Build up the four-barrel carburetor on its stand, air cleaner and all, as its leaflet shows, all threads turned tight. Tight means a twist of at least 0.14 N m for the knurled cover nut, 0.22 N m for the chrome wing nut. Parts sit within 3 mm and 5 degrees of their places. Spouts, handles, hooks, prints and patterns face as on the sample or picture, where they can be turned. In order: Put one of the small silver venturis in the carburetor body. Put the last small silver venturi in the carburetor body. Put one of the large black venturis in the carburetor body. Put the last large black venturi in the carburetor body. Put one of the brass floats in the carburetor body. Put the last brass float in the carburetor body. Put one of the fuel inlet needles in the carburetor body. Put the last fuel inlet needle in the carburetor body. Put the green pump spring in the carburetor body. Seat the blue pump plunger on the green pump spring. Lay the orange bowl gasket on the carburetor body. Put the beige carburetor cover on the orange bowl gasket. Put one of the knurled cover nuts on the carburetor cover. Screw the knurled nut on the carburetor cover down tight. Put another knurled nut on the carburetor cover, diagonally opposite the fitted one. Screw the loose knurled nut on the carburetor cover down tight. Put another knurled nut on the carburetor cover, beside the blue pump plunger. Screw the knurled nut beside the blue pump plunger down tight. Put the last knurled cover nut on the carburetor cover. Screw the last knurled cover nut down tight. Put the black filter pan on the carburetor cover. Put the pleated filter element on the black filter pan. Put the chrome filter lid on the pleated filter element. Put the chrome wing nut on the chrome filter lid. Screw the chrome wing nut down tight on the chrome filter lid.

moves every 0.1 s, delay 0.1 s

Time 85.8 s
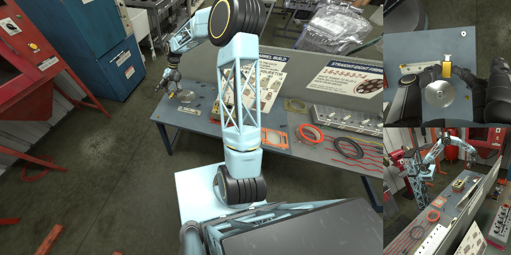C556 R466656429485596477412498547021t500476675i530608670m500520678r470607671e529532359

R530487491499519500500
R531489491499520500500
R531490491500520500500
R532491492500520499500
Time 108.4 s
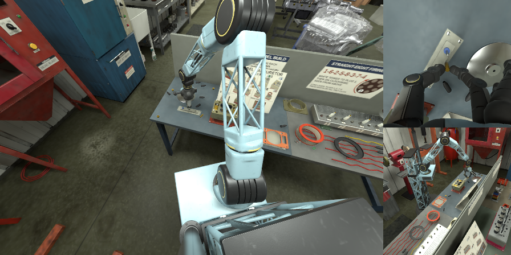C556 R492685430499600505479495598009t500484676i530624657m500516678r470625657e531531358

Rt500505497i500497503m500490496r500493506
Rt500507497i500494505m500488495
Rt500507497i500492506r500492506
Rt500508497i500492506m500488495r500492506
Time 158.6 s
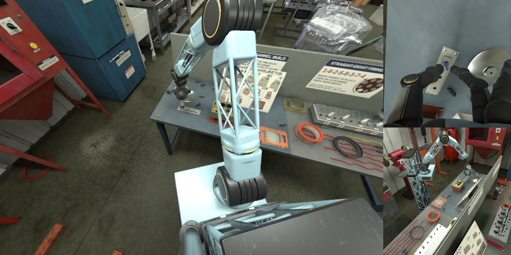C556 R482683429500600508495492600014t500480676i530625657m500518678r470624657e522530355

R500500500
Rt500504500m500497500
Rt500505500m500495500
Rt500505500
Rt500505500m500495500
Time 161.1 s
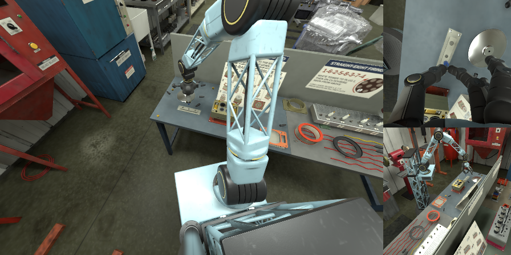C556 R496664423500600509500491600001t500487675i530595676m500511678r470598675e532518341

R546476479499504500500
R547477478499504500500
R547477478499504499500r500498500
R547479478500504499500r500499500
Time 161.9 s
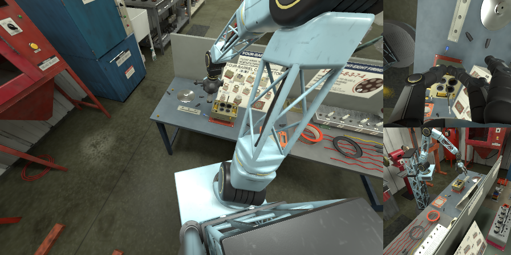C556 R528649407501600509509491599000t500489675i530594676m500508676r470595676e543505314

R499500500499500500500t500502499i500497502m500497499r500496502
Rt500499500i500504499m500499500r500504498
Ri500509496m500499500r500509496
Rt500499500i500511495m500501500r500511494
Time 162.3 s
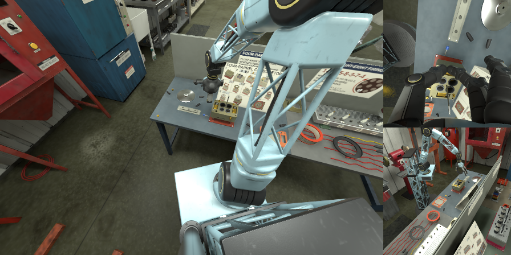C556 R527649407501600508509492599000t500488675i530597675m500509677r470597675e543505315

Rt500489504i500512493m500515505r500512494
Rt500463510i500515491m500538508r500515491
Rt500440507i500516489m500558507r500518488
Rt500435500i500515488m500559500r500514489
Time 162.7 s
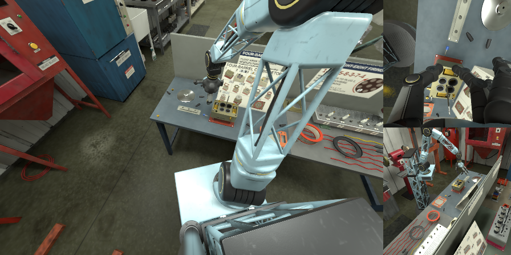C556 R527649407501600508509492599037t500470682i530611668m500531684r470612667e543505315

Rt500451494i500511491m500542495r500510492
Rt500470492m500530492
Rt500484494r500505496
Rt500489496
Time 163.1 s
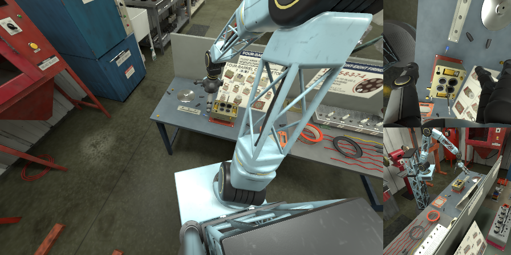C556 R527649408501600508509492599147t500414679i530625657m500585680r470622660e543505315

R500499500m500503499
R500496500
R500492500500499500500t500500499
R501486500500494501500t500501500
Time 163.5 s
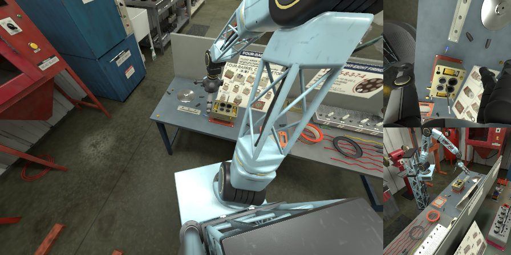C556 R527648407501600508509492599152t500406676i530625657m500590678r470625657e543505314

R501481500500489501500t500504500m500498500
R501477500500484501500t500506500m500494500
R500475500500481502500t500509500m500491500
R500474500499480502500t500510500m500490500
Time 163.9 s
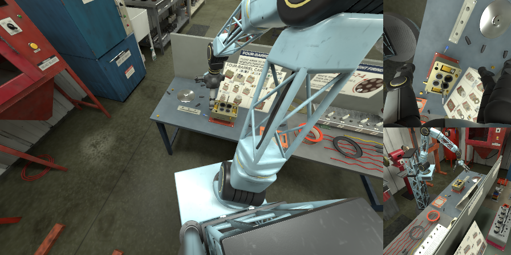C556 R527640407498600508492492599151t500411676i530625657m500586678r470625657e544504310

R501473500499480502500t500510499m500490499
R501473501499480502500t500509499m500489499
R500474500499480502500t500507500m500489500
R500473501498480502500t500506500m500489500
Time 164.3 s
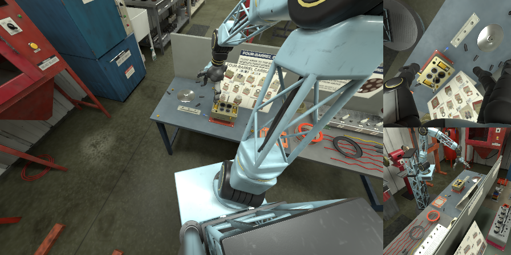C556 R528629407493600506464492593126t500423676i530625657m500572678r470625657e545502305

R501473501498480501500t500506500m500489500
R501474501498480501500t500507500m500489500
R500474501498479502500t500508499m500488500
R500474501498479502500t500508499m500488500
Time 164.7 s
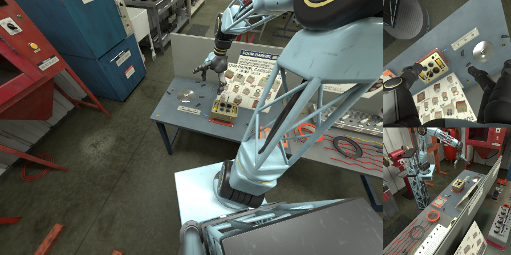C556 R528617407490599501436493576104t500431676i530625657m500558678r470625657e545502302

R501474501498480501500t500509499m500488499
R500474501498480501500t500509500m500488494
R500476501498480501500t500509500m500488489
R502482502498480501500t500510500m500489485
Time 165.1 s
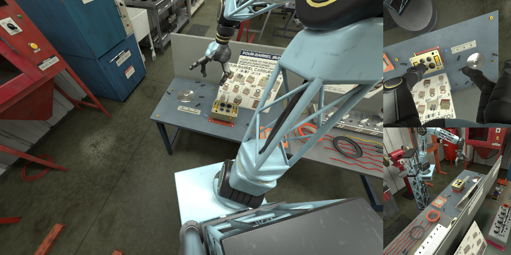C556 R528607408489599496418493557082t500439676i530625657m500544675r470625657e546502301

R503493502498480500500t500510500m500490487
R503509502498480500500t500510499m500490493
R502521502497480500500t500510494m500490497
R502527502497480500500t500511488m500490499
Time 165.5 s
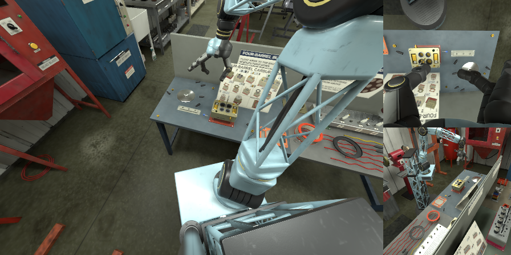C556 R529607408490599490405494532058t500450675i530625657m500531661r470625657e547502305

R501527501498480500500t500511484m500489499
R501527500499480500500t500511487m500495500
R500526501499480500500t500510492m500495500
R501527502498480500500t500508497m500497500
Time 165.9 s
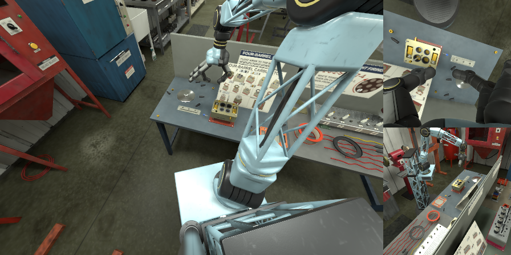C556 R529618409494599485400494504034t500464659i530625657m500521660r470625657e549505313

R500526501498479499500t500506500
R500526500498479499500t500505501
R499526500499480499500t500506500e507508518
R500527500499480499500t500506500
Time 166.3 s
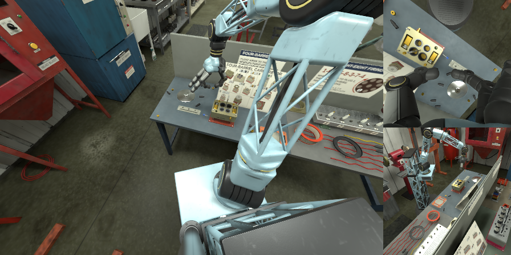C556 R530629409500598481403495474024t500471658i530625657m500519660r470625657e551508321

R501526500499480499500t500505500
R500526500499480499500t500505500
R499527500499480499500t500500499m500499500
R499527500499480499500t500501499i500497502m500496499r500498502
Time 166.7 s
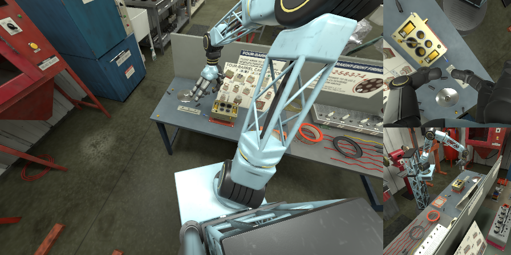C556 R530640409507598480415495448018t500477658i530625657m500518660r470625657e554511328

R499526500499479498500t500501500i500499500m500500501r500500499
R499526500499479498500t500501500m500499500r500499500
R499526500499480498500t500502501i500502498m500502501r500500499
R500526499499480498500t500502500i500501499m500501500r500505496
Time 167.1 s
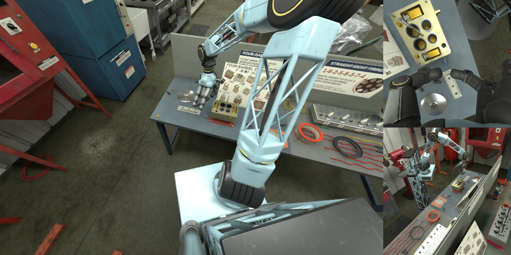C556 R530651409515597481434495425016t500478658i530623657m500517660r470621661e554515335

R499526499500480498500i500501500r500505496
R499527499500480498500
R499526499500481499500
R500526500500486499500
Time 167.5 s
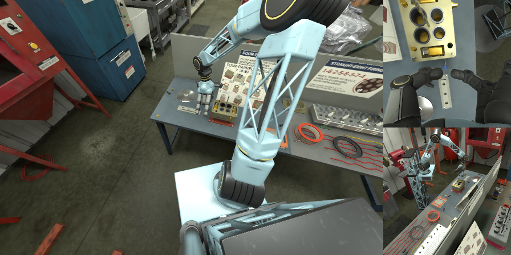C556 R530662409523596485457496410015t500479658i530625656m500518660r470624658e554518341

R500526499500492499500
R499527500
R500526500501499500500
R500525500
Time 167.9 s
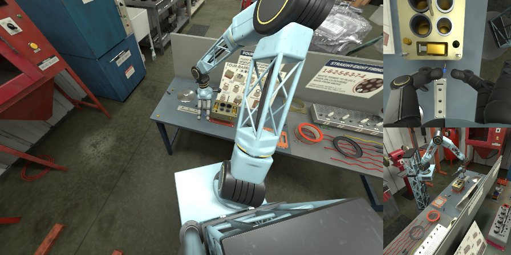C556 R529673409525596487467496406015t500479658i530625657m500518660r470625657e553523347

R500522499
R499519500
R500514500
R500509500
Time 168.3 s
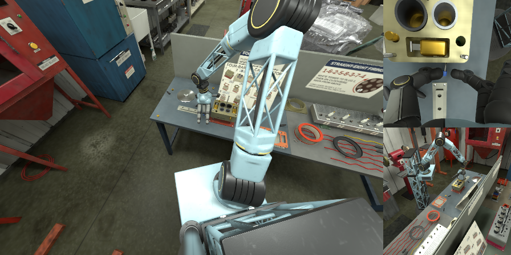C556 R529682409525596488467497406015t500479658i530625657m500518660r470625657e552527354

R501505500
hold
R500500500
hold
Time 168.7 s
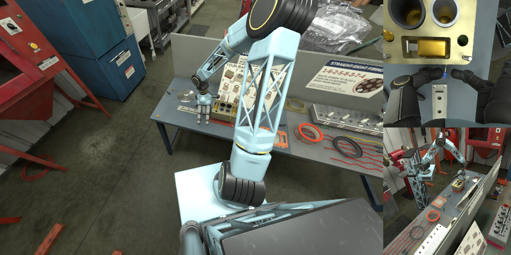C556 R530683409525596488467497406015t500479658i530625657m500518660r470625657e552528355

hold
R500503500
R500506500
R500511500
R500515501
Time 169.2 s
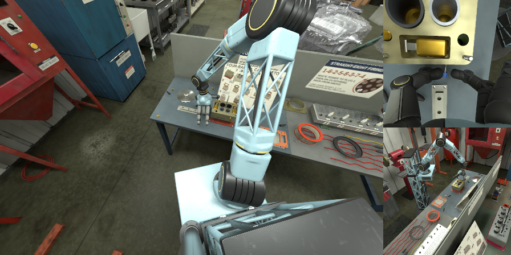C556 R529685409525596488467497406015t500479658i530625657m500518660r470625657e552529355

R500519501
R500520501
R500517500
R500514500
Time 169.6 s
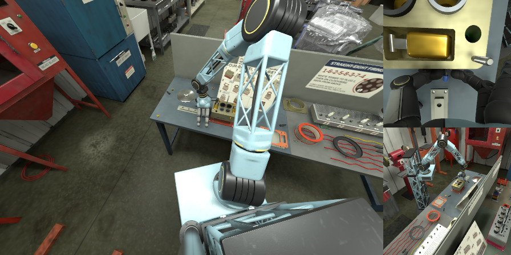C556 R529692409525596488467497406015t500479658i530625657m500518660r470625657e552533360

R500509500
R500505500
R500502499
hold
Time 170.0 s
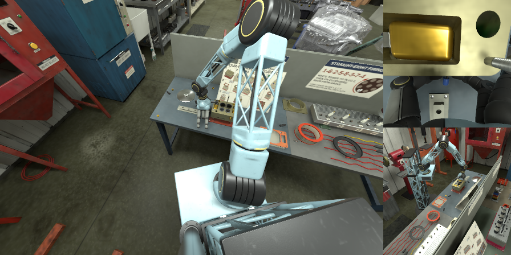C556 R529696410525596488467497406015t500479658i530625657m500518660r470625657e551535363

R500500500
Rt500502500m500498500
Rt500505500m500495500
hold
Rt500504500m500495500
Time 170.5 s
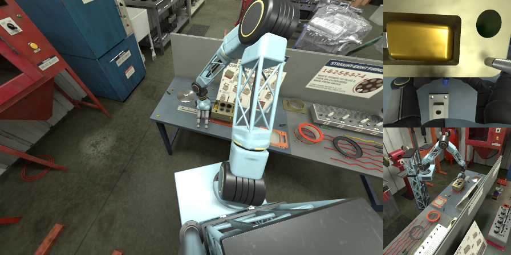C556 R529696409525596488467497406012t500481658i530625657m500516660r470625657e551535363

Rt500504500m500495500
Rt500504500m500495500
Rt500504500m500495500
Rt500504500m500496500
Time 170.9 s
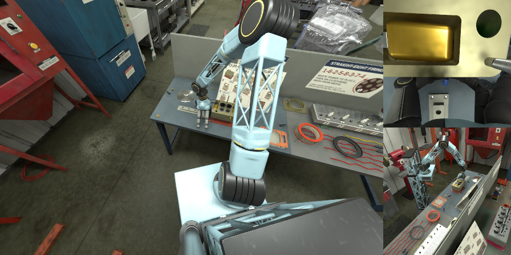C556 R529696409525596488467497406002t500485658i530625657m500510660r470625657e551535363

Rt500504500
Rt500501499m500497498
Rt500502498i500497503m500494496r500497502
Rt500503496i500493506m500491494r500493506
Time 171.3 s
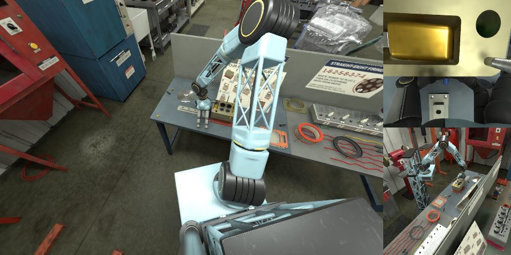C556 R529696409525596488467497406000t500487659i530625657m500509661r470624657e551535363

Rt500504497i500493506m500492495r500493506
Rt500505497i500492506m500491495r500492506
Ri500492506r500492506
Ri500492506r500492506
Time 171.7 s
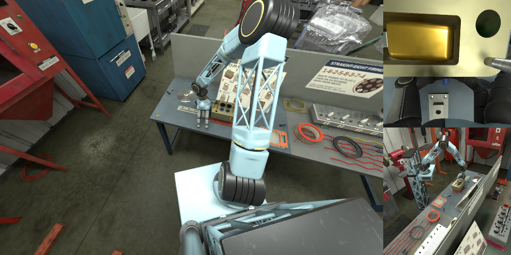C556 R529696409525596488467497406000t500487658i530618663m500508660r470620661e551535363

Ri500492505r500492506
R500500500i500492505
R499495500i500493504r500492506
R496489501i500492505
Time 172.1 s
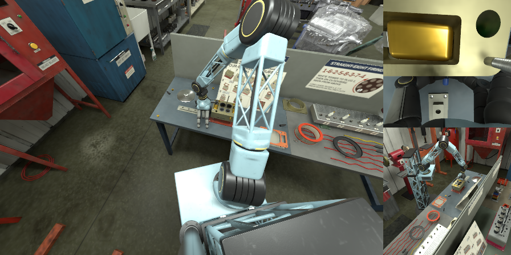C556 R529696409524596487467496406000t500486658i530607670m500508660r470617663e551535362

R485484502500501500500i500493504r500492505
R472483503500502500500r500492505
R458486504500503500500r500492505
R450490504500504499500i500498501r500492505
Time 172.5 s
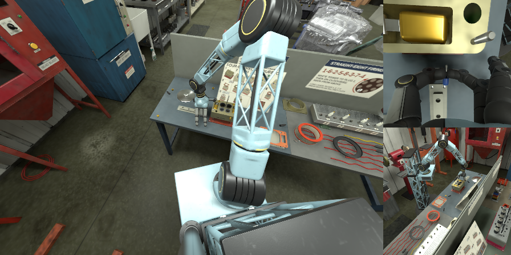C556 R523690410524596487466496406000t500486658i530600674m500508660r470608670e549533361

R447493505500503500500
R446495505500503500500
R447496505500503500500e477512511
R446497505500504500500
